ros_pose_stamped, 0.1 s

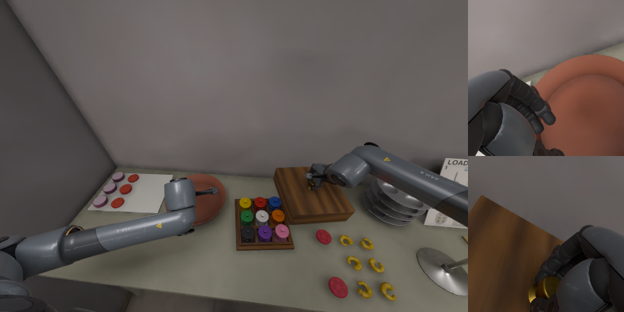R 587 -237 197, 1 0 -100, 100 -6 1, 14, tips 17 32 122, 25 63 124, 6 62 124, -14 42 56. L 466 219 173, 0 0 -100, -86 -51 0, 29, tips 17 -24 124, 26 -69 124, 6 -69 125, -13 -40 67. Base. Camera 133 11 725, 73 10 -67, 14 -99 0
right_pose: {position: {x: 0.5866, y: -0.2368, z: 0.1965}, orientation: {x: 0.727, y: 0.686, z: 0.004, w: 0.003}}
right_gripper: {position: 0.0138}
right_thumb: {thumb_x: 0.0171, thumb_y: 0.0322, thumb_z: 0.1225}
right_index: {index_x: 0.0249, index_y: 0.0627, index_z: 0.1244}
right_middle: {middle_x: 0.0056, middle_y: 0.0622, middle_z: 0.1242}
right_ring: {ring_x: -0.0135, ring_y: 0.0425, ring_z: 0.0562}
left_pose: {position: {x: 0.4656, y: 0.2194, z: 0.1726}, orientation: {x: 0.868, y: -0.496, z: 0.002, w: 0.001}}
left_gripper: {position: 0.0288}
left_thumb: {thumb_x: 0.0167, thumb_y: -0.0239, thumb_z: 0.1238}
left_index: {index_x: 0.0255, index_y: -0.0691, index_z: 0.1244}
left_middle: {middle_x: 0.0056, middle_y: -0.0693, middle_z: 0.1248}
left_ring: {ring_x: -0.0131, ring_y: -0.0402, ring_z: 0.0665}
base: {forward: 0.0000, left: 0.0000, turn_left: 0.000}

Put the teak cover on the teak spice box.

right_pose: {position: {x: 0.5663, y: -0.1940, z: 0.2017}, orientation: {x: 0.733, y: 0.681, z: 0.002, w: 0.001}}
right_gripper: {position: 0.0005}
right_thumb: {thumb_x: 0.0183, thumb_y: 0.0447, thumb_z: 0.1186}
right_index: {index_x: 0.0250, index_y: 0.0568, index_z: 0.1230}
right_middle: {middle_x: 0.0056, middle_y: 0.0558, middle_z: 0.1218}
right_ring: {ring_x: -0.0134, ring_y: 0.0424, ring_z: 0.0563}
left_pose: {position: {x: 0.4652, y: 0.2201, z: 0.1726}, orientation: {x: 0.868, y: -0.496, z: 0.003, w: 0.002}}
left_gripper: {position: 0.0287}
left_thumb: {thumb_x: 0.0167, thumb_y: -0.0240, thumb_z: 0.1239}
left_index: {index_x: 0.0252, index_y: -0.0691, index_z: 0.1244}
left_middle: {middle_x: 0.0056, middle_y: -0.0692, middle_z: 0.1249}
left_ring: {ring_x: -0.0132, ring_y: -0.0402, ring_z: 0.0666}
base: {forward: 0.0001, left: 0.0000, turn_left: 0.000}
